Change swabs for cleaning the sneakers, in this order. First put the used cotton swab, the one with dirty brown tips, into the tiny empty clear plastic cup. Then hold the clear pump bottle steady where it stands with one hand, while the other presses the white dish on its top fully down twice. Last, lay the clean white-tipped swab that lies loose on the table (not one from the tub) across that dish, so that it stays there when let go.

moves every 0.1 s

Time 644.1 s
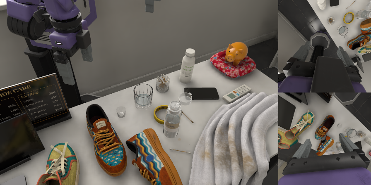C545 R458600371500600500531500595094e421528445 L513590453500600500469500405094e466537523

R500500500500500500496
R505504502500501500500 L503501503498501498500
R512510505499502499490 L507503506496503495500e502493517
R524519510499505499500 L512505509493506491500e501489527
R534527515498507498491 L514506511491507489500e499488532
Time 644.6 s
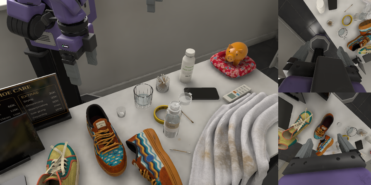C545 R462604373501600499534500594073e423529445 L515591455506600495465497406094e466535527

R545536519498509497500e521509503 L516507513490508488500
R552542521497510496490e517507495 L516507513490508488500
R556546524498511496500e512503486 L515506512490508487500
R557546527497512496490e511503482 L515506512490508487500
R556544533497512495500e513505484 L515506512490507487500
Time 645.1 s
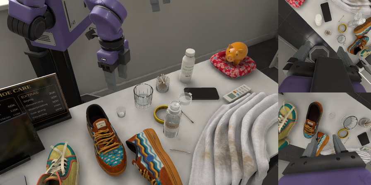C545 R482620381504600496547502588053e431532443 L521593460521596480455492411094e464531540

R554542539497512495490e515507487 L516506513490507488500
R552539545497512495500e516508490 L515505512490507489500
R550537549497513495491e518510493 L513505511491507490500
R548535551497513495500e521512496 L509504508494505492500
R548535551497513495494e525516498
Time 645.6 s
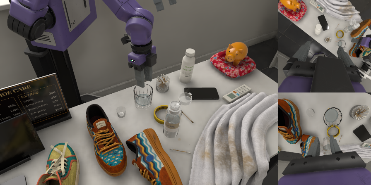C545 R506638401508599489564503577028e439536439 L528596465534587464444488418094e463529552

R551537544497513494500e531523496 L501501502499501498500
R556540533497514494500e538532492 L500500500
R560543516497514494500e544542486
R562544499497513495500e546551481
R559543485497512495500e543556480
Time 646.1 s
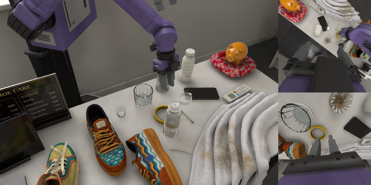C545 R530656411512598482578502563028e455551435 L528596465534586463443488419094e463529553

R555540477497511495500
R544536477498509496500
R531533480498506497500
R518529485499504497500
R508526487
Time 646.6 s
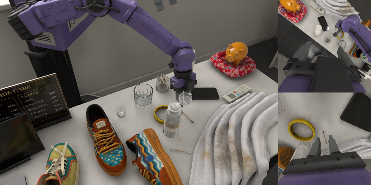C545 R545671403513597479585500553028e467573429 L528596465534587463443488419094e463529552

R503519491
hold
hold
hold
R500499500500500500497
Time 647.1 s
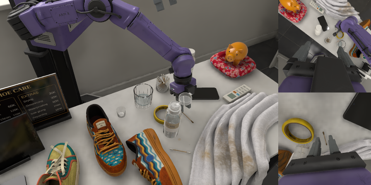C545 R546675401514597478585500553028e469577428 L528596465534587463443488419094e463529552

R500501500
R501503499500499500496
R500506499
R501507498
R500507498
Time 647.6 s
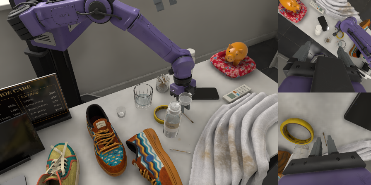C545 R546677400514597479584500554021e469578427 L528596465534587463443488419094e463529552

R501506498499500500494
R501506499
R500506500
R500507500500499500500
R500506499
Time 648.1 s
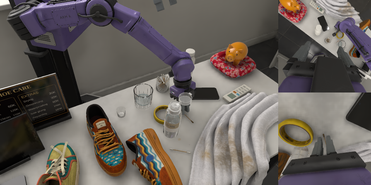C545 R546680400514596478584500554015e469580427 L528596465534587463443488419094e463529552

R500507499
R500506500
R500507500
R500507500
R500500500
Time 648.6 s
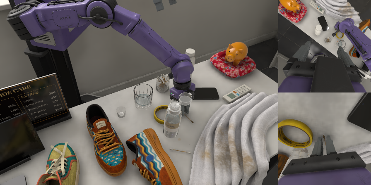C545 R546681400515596478584500555016e470582427 L527596465534586463443488419094e463529552

hold
hold
hold
hold
hold
R500500500500500500484
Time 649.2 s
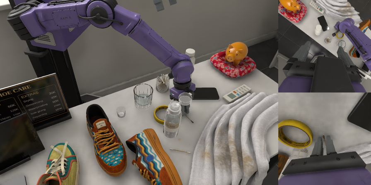C545 R546681400514596478584500555015e470582427 L528596465534587463443488419094e463529552

R500501501
hold
hold
hold
hold
R499492503
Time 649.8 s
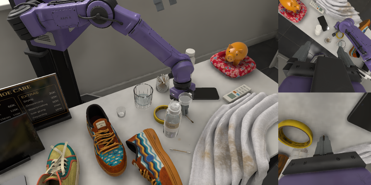C545 R546681400514596478584500555004e470582427 L528596465534587463443488419094e463529552

R497481507501500501500
R492471513504500503500
R484467519509499507500
R473468524516498513500
R462468527522496518500
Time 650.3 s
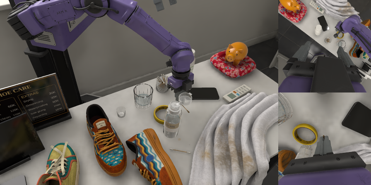C545 R540670407506599489583501556004e467572426 L528596465534587463443488419094e463529552

R451464522527495521500
R443458514529495522500
R439453507529495523500
R437451504529495523500
R436450502529495524500
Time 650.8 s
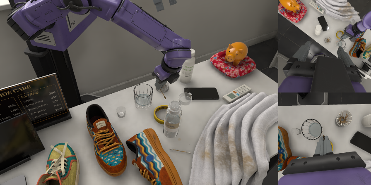C545 R519654412479595524579502562004e458562411 L528596465534587463443488419094e463529552

R435451500529495523500
R431463493526495521500
R428480486522496518500
R431504479515497513500
R440522475
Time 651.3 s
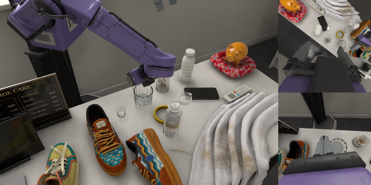C545 R487642408453570553575500567004e445558395 L528596465534587463443488419094e463529552

R455532478
R470534483
R484531491
R493527496
R498518499500500500500
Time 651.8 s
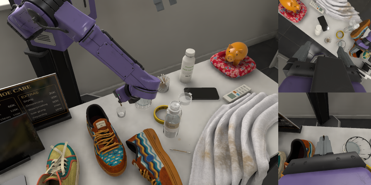C545 R477654403451569554574500567004e443561389 L528596465534587463443488419094e463529552

hold
hold
hold
R500509500
R500518500e504512496
